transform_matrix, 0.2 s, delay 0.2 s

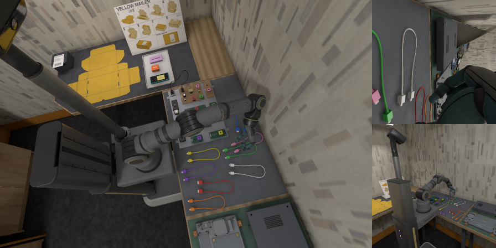R 512 -55 101, -63 -14 -76, 20 -98 2, 19, tips 13 17 104, 13 61 105, 5 37 62. Base. Camera 307 -238 903, -2 41 -91, 97 -22 -12
matrix: 0.746 0.201 -0.634 0.512 0.143 -0.979 -0.142 -0.055 -0.650 0.015 -0.760 0.101; gripper: 0.019; thumb: 0.013 0.017 0.104; index: 0.013 0.061 0.105; middle: 0.005 0.037 0.062
base: 0.000 0.000 0.000

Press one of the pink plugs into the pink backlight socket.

matrix: 0.747 0.209 -0.631 0.524 0.154 -0.978 -0.141 -0.055 -0.646 0.008 -0.763 0.043; gripper: 0.020
